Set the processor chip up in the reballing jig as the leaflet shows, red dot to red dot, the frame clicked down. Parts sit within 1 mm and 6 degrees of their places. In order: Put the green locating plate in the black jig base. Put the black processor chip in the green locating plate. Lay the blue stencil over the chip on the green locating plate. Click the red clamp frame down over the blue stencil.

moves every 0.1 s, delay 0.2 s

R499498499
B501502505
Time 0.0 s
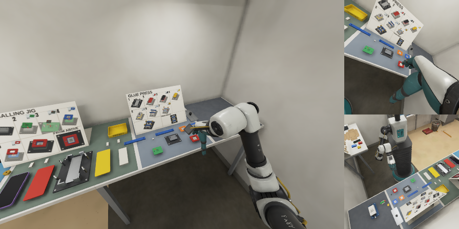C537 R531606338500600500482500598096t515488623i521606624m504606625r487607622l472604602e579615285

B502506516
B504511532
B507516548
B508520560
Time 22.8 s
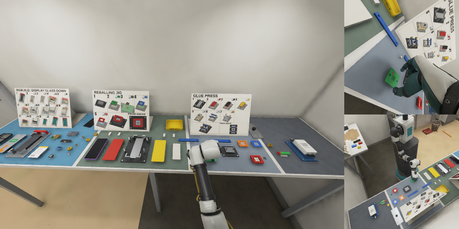C537 R558654355539592501502498600035t515511625i515578625m506543573r491540565l479539559e540638258

R499513499
R499511499
R499506500500500500500
hold
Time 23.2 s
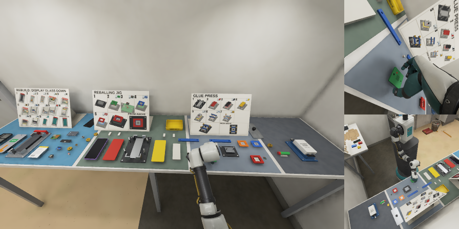C537 R558659355539592500502499600041t515509624i515585625m506543574r490540566l479539560e541638256

hold
hold
Rt500505500i500494500
hold
Rt500505500i500495500
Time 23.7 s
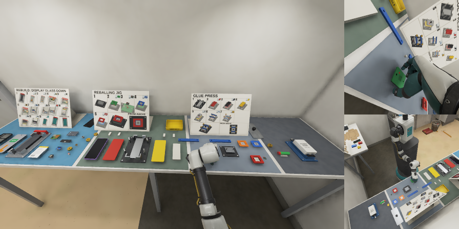C537 R558661355539592500502499600041t515509624i515585625m506543574r490540566l479539560e541638256

Rt500504500i500495500
Ri500495500
Rt500503500i500495500
Rt500501500i500498500
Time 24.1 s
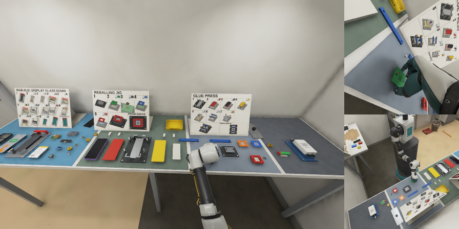C537 R558661355539592500502499600032t515514624i515579625m506543574r490540566l479539560e541638256

Rt501507499i501493499m500500498r500500499l500500498
Rt501513498i501488498m500500497r500500497
Rt501514498i501486498m500500497l501500497
R500497499t501515498i502485498m500500497r500500497
R500490499t501515498m500500497r500500497l501501497
R503482501m500500497r500500497
R511474505m500500497r500500497l500500498
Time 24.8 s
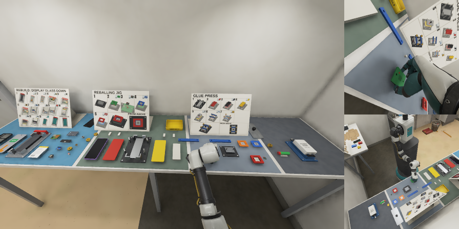C537 R558661355539592500502499600029t515516624i515576625m506543571r490540563l479539557e541638256

R522471509m500500497r500500497l500500498
R533474513
R540481516i501485497m500500497r500501498l500501498
R544489517
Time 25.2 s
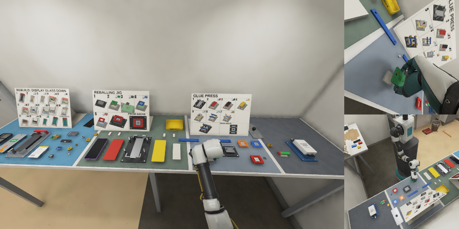C537 R563652357539592500502499600029t515516624i516576626m506544567r490540559l479540554e546637260

R544494518
R541500516m500501498r499501499l500501499
R535505514
R524509509
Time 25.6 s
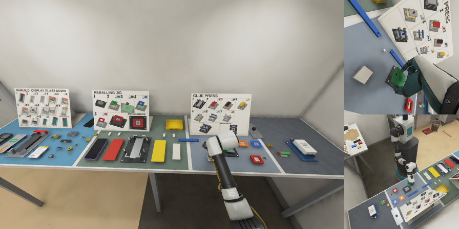C537 R577648363539592500502499600029t515516624i515575625m506544564r491541557l479541552e564633267

R514510505m500501500r500501499
R505506501
hold
hold
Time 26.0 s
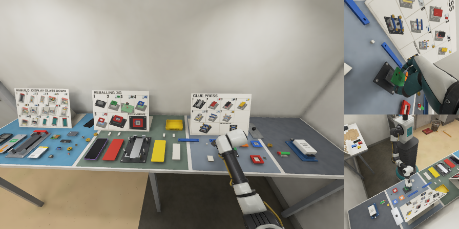C537 R590651369539592500502499600030t515516624i515575625m506545562r490542556l478542551e572629269

hold
hold
R499501500
R499504500501500499500
R499507500
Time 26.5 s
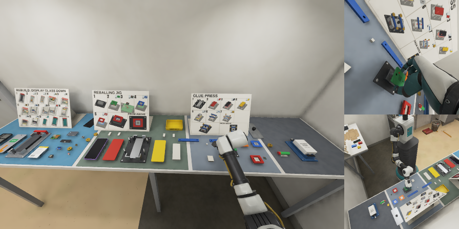C537 R591652369539592500502499600030t515516624i515575625m506545563r490542556l478542551e572629268

R499509499
R499509499
R499509499
R499506499
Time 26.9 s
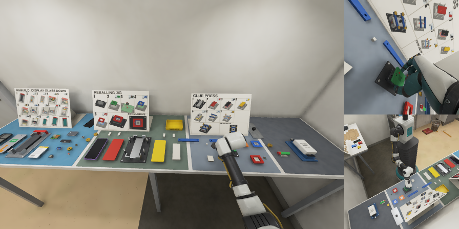C537 R591655369540592501502498600030t515516624i515575625m506545563r490542556l478542551e571630268

hold
hold
hold
Rt502514498i501488498r500501500
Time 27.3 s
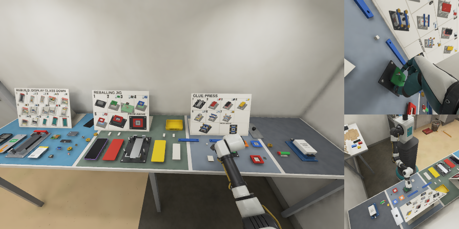C537 R591658369540592501502498600030t515516624i515575625m506545563r490542556l478542551e571630267

Rt501506501i500498501m500499502
Rt500491502i499514502m500499505r500499502l500500501
Rt500481501i500523500m500500506r500499504l501499504
Rt500475498i500525497m500500506r500498508l501497504
Rt500480496i501516496m500500506r500499505l500499503
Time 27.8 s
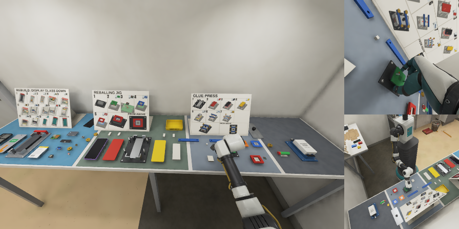C537 R591658369540592501502498600032t515515626i515579627m506544565r490543557l478542551e571630267

Rt500489497m500499505r500500502l500500502
Rr500500502l500500502
hold
Ri500501500l500500502
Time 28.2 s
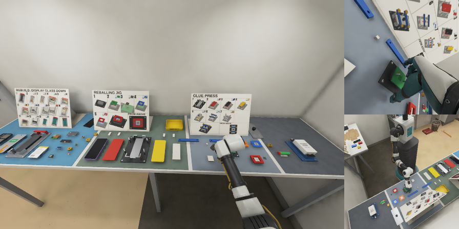C537 R591658369540592501502498600071t515488623i515605623m506544574r490541563l478540556e571630267

Rr500500502
Rl500500502
hold
hold
Rl501500500
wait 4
R500489499t500515501i500483500
R502480499500500501500t500517499i500482498
R516479496500502505500t500515496i500485494
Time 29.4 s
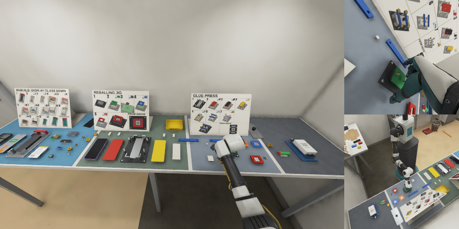C537 R591658369540592501502498600072t515488623i515606623m506544574r490541566l479539559e571630267

R532484493500504508500t500511490i501486484
R546490489501506512500t501512485i501488486
R553494488502506514500t501512487i501490491
R555497487502507514500t501513492i501491498
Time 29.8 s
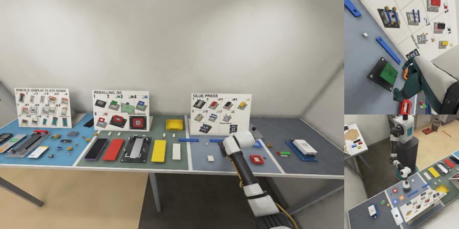C537 R597652368534594500505498600041t515507619i516583617m506544574r490541566l479539559e580627267

R555499487502507514500t501509497i501495499
R553500487502507514500t501509500i501495500
R553502487502507514500t500499500i500499499
R551505488503507513500t499498499i500497499m500500499r500500498l500500499
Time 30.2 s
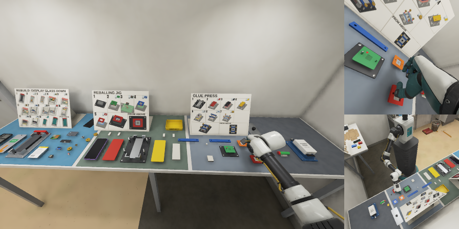C537 R617652364516599500514498599019t517523606i517570608m506544574r490541566l479539559e603611260

R546509489503506512500t500500499i500497500m500500501r500499500l500499500
R533511491503504509500t500503500m500500501l500500501
R519511494502503505500t501504501m500500501r500500501l500500501
R507506497t500501500i500499500
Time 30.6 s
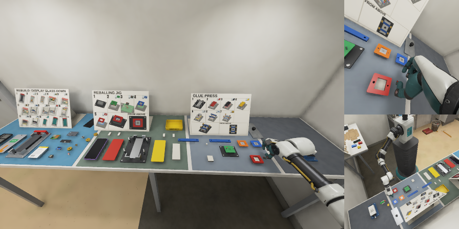C537 R639655359496600502524499597016t517525606i517566607m506543574r490540566l479539559e615597256

Rt501503499i501495499m500500498r500501498l500500498
Rt500500499i500499500m500500499r500500499l500500499
Rt500503499i500497499m500500498r500500498l500500499
Rt500500501i500502501m500500501r500500501l500500501
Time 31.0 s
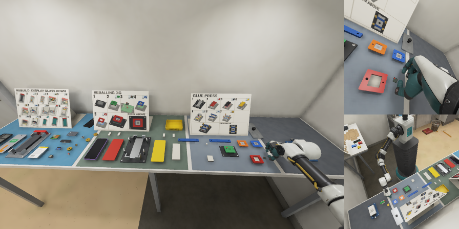C537 R642658358493600504526498596012t517527606i518565607m506543574r490540566l479539559e614597257

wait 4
R498498499
hold
hold
hold
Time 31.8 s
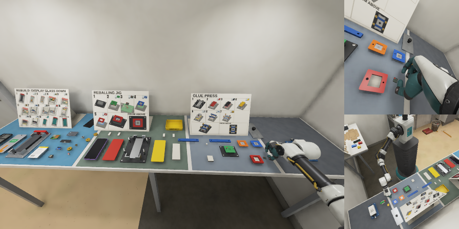C537 R642658358493600504526498596011t517528607i518565608m506543574r490540566l478539559e614597257

R498508498500499500500
R497516497500497500500
R497519497
R499514498
R499510499
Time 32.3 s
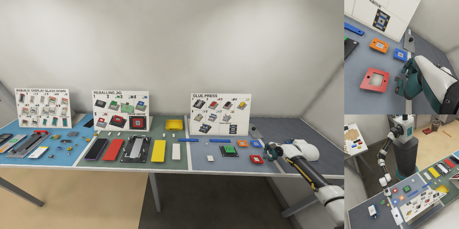C537 R642662358493600504525498597011t517528607i518565608m506543574r490540566l478539559e613599258

R499506499
R498503499
hold
hold
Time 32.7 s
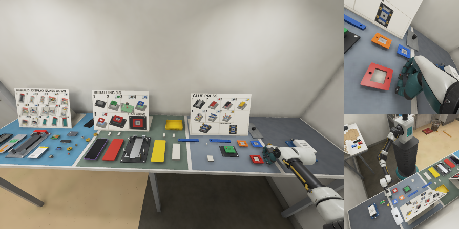C537 R642666358493600504524498597011t517528607i518565608m506543574r490540566l478539559e610603259

R499500499
hold
Rt500505500i500495500
hold
Ri500495500
Ri500495500
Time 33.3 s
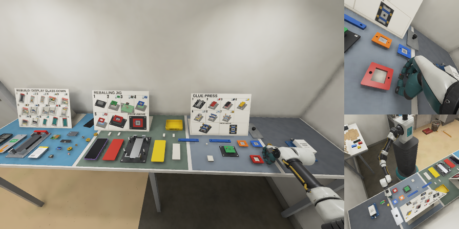C537 R642667358493600504524498597008t517530606i518563608m506543574r490540566l478539559e610603259

Ri500495500
Rt500497500i500499500
Rt501500499i501498498m500500499r500500499l501500499
Rt501502498i501498498m500500497r500500497l501500497
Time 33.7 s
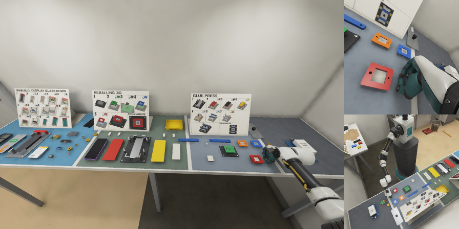C537 R642667358493600504524498597004t517533606i518559608m506543574r490540566l478539559e610603259

R499498498t501504499i501496498
R499497499m500500497r500500497l500500497
R499494499m500500497r500500497l500500498
R499491499m500500497l500500498
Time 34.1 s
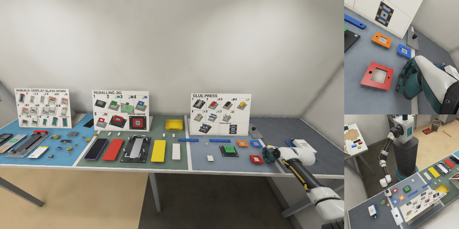C537 R642667358493600504524498597004t518533606i519559608m506543571r490540563l479539557e610603259

R499489499t499503498m500500497r500500497l500501498
R498488499
R497486499m500500497r499501498l500501498
R494480500502500498500
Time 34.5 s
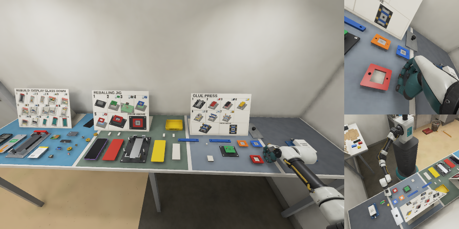C537 R642665358493600504524498597003t518533606i519559608m506543568r491540560l479540554e611601258

R487478501505499495500
R474477503509497491500m500501499r500501499l500501499
R461481505511496490500
R451485508513494490500
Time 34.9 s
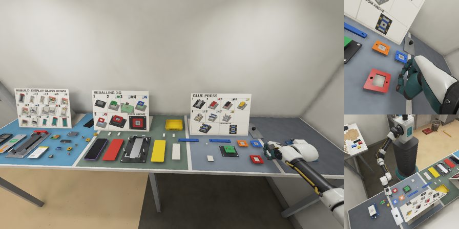C537 R639658358497600508523493597003t517533606i519559608m506543565r490541558l478541553e615597254

R447490510510494492500
R446493511506494495500
R446496513500495499500
R447499513494495502500
